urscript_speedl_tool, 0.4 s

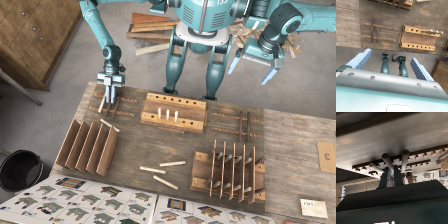R -263 834 472, -13 71 -69, 98 0 -18, 11. L 270 587 429, -17 98 -14, -95 -13 27, 110. Base. Camera 874, 0 90 44, 100 0 0

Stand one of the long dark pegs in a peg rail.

speedl(in_tool([-0.029, 0.000, -0.026, -0.01, 0.01, 0.00]), a=5) # right
rq_move(255) # right
speedl(in_tool([0.000, 0.000, 0.000, 0.00, 0.00, 0.00]), a=5) # left
rq_move(0) # left
set_base([0.000, 0.000, 0.000])
